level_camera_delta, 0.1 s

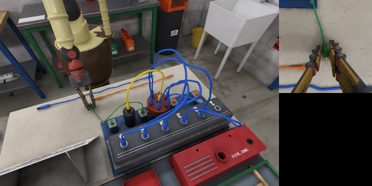R -277 633 465, 15 93 -35, -91 -1 -42, 18. Base. Camera 659, -2 76 65, 100 2 0

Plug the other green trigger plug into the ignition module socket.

R502504497504497500501 B500500500
